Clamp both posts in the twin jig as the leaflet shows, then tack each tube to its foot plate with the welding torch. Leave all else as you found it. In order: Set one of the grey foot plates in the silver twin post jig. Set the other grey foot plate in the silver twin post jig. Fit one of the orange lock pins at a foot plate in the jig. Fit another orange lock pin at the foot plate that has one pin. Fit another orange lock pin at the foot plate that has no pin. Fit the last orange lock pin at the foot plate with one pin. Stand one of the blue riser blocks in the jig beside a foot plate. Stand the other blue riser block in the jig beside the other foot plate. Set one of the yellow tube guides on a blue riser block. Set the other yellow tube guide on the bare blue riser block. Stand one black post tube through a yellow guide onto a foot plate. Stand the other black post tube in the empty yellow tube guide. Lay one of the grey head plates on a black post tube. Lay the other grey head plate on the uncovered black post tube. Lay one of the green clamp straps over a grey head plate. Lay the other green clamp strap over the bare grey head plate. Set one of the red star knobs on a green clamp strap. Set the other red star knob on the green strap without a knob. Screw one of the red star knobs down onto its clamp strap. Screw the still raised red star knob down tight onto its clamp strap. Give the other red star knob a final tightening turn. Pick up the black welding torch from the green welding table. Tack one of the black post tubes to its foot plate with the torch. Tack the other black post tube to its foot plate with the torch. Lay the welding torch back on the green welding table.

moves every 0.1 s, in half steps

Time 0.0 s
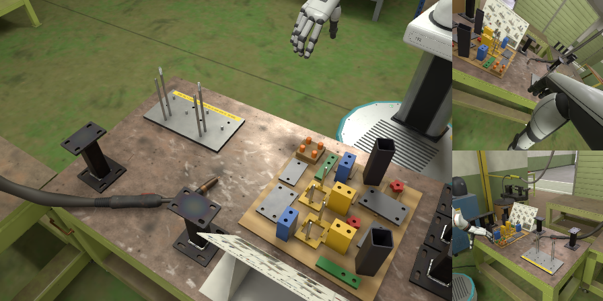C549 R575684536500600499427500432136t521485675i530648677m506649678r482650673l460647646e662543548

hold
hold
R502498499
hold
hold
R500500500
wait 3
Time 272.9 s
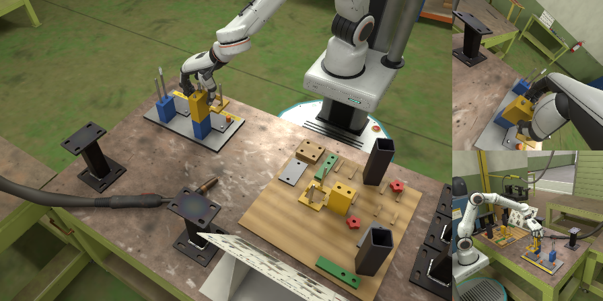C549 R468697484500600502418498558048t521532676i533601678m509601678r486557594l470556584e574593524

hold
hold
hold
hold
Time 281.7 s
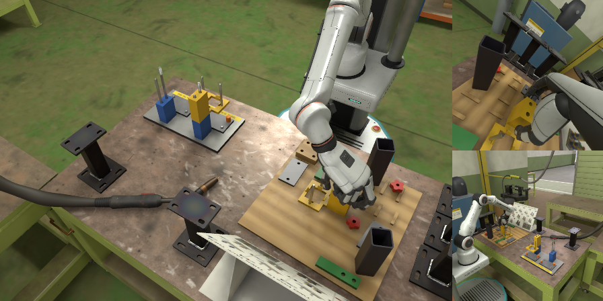C549 R574720398500600500580500440072t521520676i533614678m509613678r486557594l470556584e581605495

Rt500512500i500488500m500488500
Rt500501500i500499500m500499500
Rt501510498i500496499m500496498r500501498l500500499
Rt502527494i499489498m499489496r500500496l500500496
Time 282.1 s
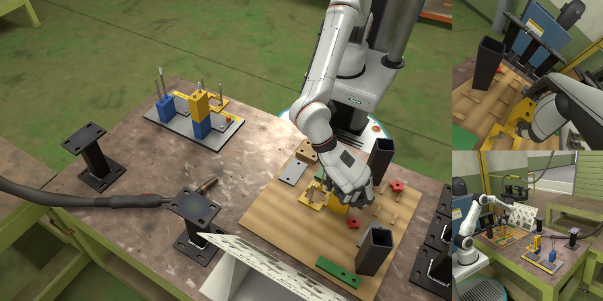C549 R574720398500600500580500440058t521528676i534607678m509607678r486557593l470556584e581605495

Rt503540489i498481496m499481494r500500496l501501496
Rt503537490r500500496l501501496
R501492502t504539489i498479496m500479494r500500496l501501497
R501478502r500501496l501501497
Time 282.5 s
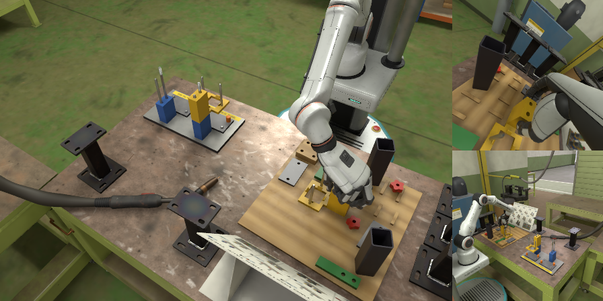C549 R574720398500600500580500440054t521531676i533606678m509606677r486557588l470557579e581605495

R498466501r500501496l500501497
R498462501m499481495r500501496l500501497
R498466501t503538489i498482496m499482495r499501496l500501497
R501480502t503536490i498483496m499483495r499501496l500501497
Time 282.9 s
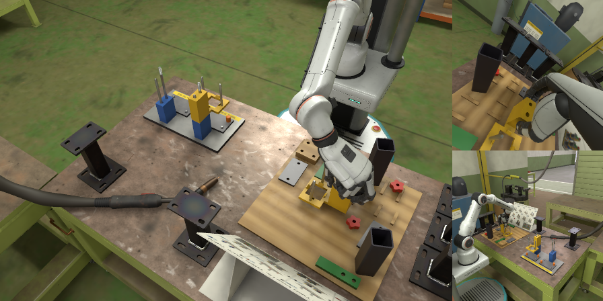C549 R574714398500600500580500440053t522530676i533604678m509605678r486558583l470558575e582603497

Rt503534491i498484497m499484495r499501497
Rt502533492m499485496r500502498l500501498
Rt502532492i499485497
Rm500485496r500502499
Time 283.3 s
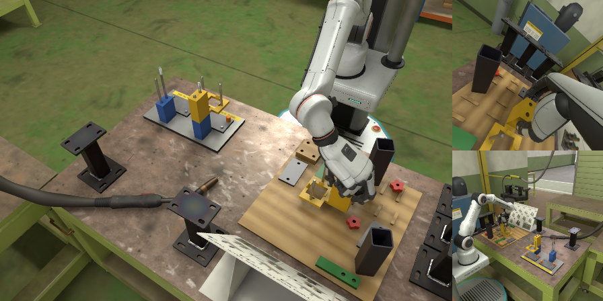C549 R574714398500600500580500440054t521530676i533605678m508605678r486560580l469560572e582603497

Rt502531492
hold
hold
hold
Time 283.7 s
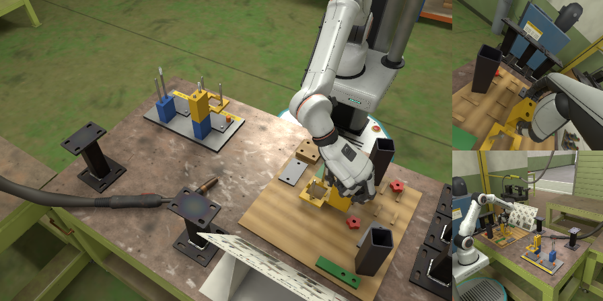C549 R574714398500600500580500440054t521530676i534605678m509605678r486560579l469560572e582603497

hold
hold
hold
hold
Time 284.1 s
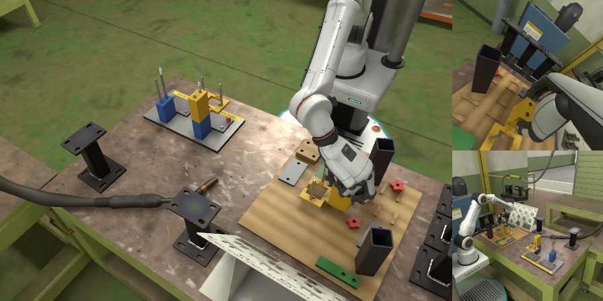C549 R574714398500600500580500440054t521530676i534605678m509605678r486560579l469560572e582603497

hold
hold
hold
hold
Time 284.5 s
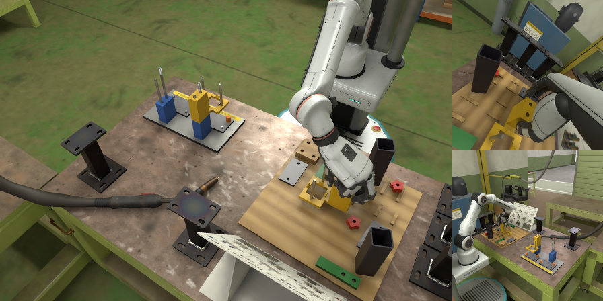C549 R574714398500600500580500440054t521530676i534605678m509605678r486560579l469560572e582603497

hold
hold
hold
hold
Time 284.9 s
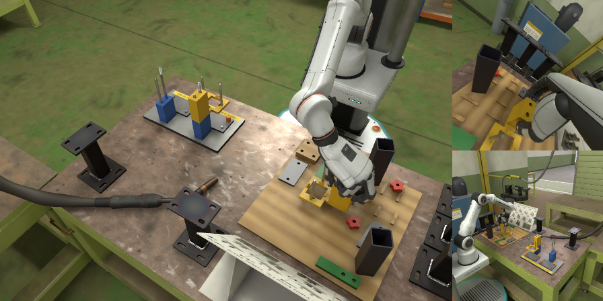C549 R574714398500600500580500440054t521530676i534605678m509605678r486560579l469560572e582603497

hold
hold
hold
R486484513501504502500
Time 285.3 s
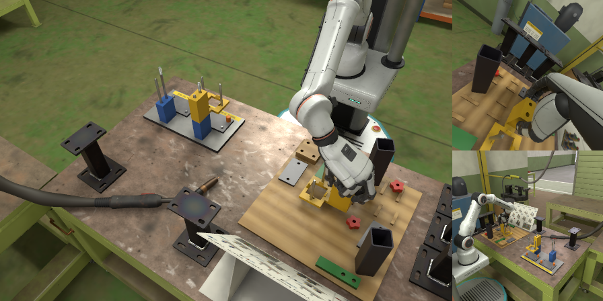C549 R574714398500600500580500440054t521530676i534605678m509605678r486560579l469560572e582603497

R471472528501510502500
R456460542501516502500
R447454551501520502500
R435448559501524502500
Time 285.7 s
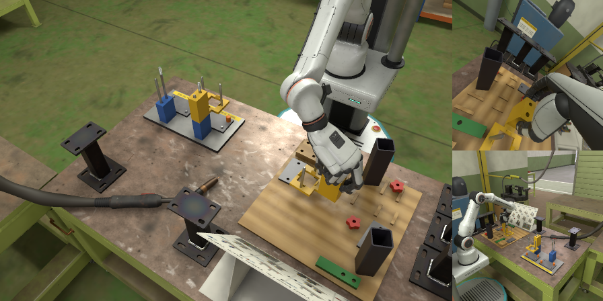C549 R565707405499600500572500431054t521530676i534605678m509605678r486560579l469560572e582598505

R431444563503528501500
R427442565504530503500
R429442564504528503500
R427442565505530502500
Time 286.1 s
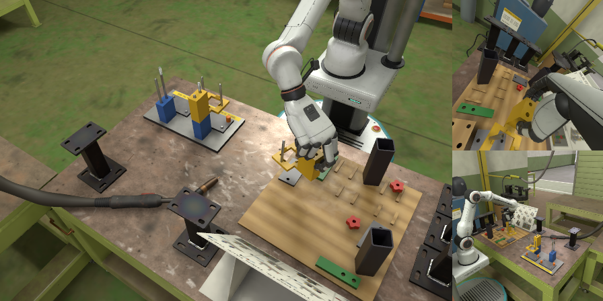C549 R549696418499600500556501417054t521530676i534605678m509605678r486560579l469560572e584592518

R427444565505532502500
R429444564504534500500
R431444563504534500500
R426442563507534501500
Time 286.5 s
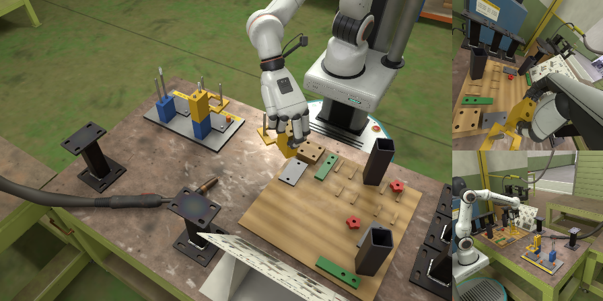C549 R533685432500600502534502406054t521530676i534605678m509605678r486560579l469560572e587589529

R426442563507534501500
R426444563504532503500
R428444562502530504500
R428442562503530505500
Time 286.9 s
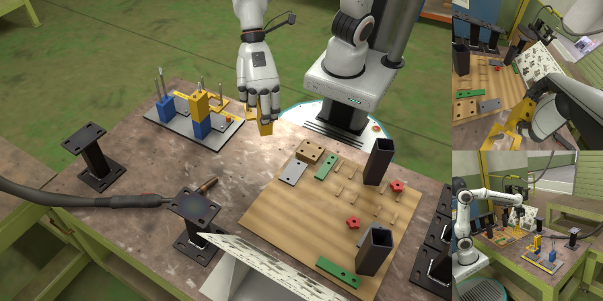C549 R517674445501600503510503401054t521530676i534605678m509605678r486560579l469560572e589587535

R428442562501530506500
R427446560501530506500
R424450562504530505500
R419458562504528503500
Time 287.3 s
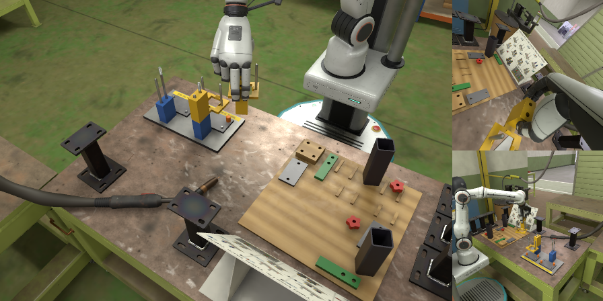C549 R501664458499600503486503401054t521530676i534605678m509605678r486560579l469560572e590586538

R417466563504524503500
R414472565504520503500
R414474565502518504500
R413480563501518502500
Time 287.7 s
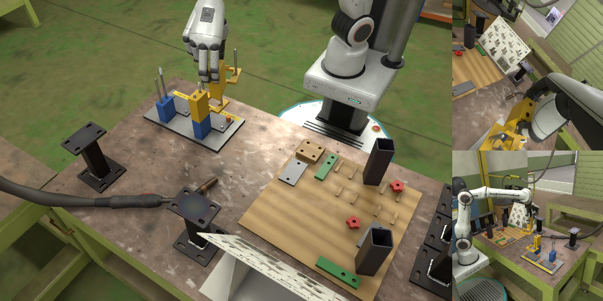C549 R482658471498600504471503404054t521530676i534605678m509605678r486560579l469560572e584588538

R413482563501518502500
R413484563501516502500
R413484563501514502500
R413486563500514500500
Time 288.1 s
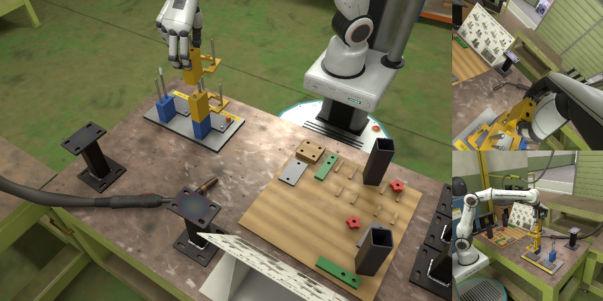C549 R462656484499600504459503409054t521530676i534605678m509605678r486560579l469560572e572592538

R415488562500514500500
R415488562501514502500
R416488561501514502500
R421490557501514502500
